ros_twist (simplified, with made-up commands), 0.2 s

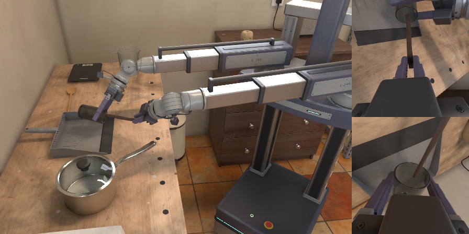R 694 -604 80, 68 -13 -72, 67 51 54, 62. L 628 -450 103, -4 -78 -62, -80 -35 49, 11. Camera 1253 237 757, -64 -51 -58, -62 79 0

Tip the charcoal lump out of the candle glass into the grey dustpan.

right_twist: {linear: {x: 0.000, y: 0.000, z: 0.000}, angular: {x: 0.00, y: 0.00, z: 0.00}}
right_gripper: {position: 0.053}
left_twist: {linear: {x: 0.080, y: -0.137, z: 0.005}, angular: {x: -0.05, y: 0.02, z: -0.08}}
left_gripper: {position: 0.000}
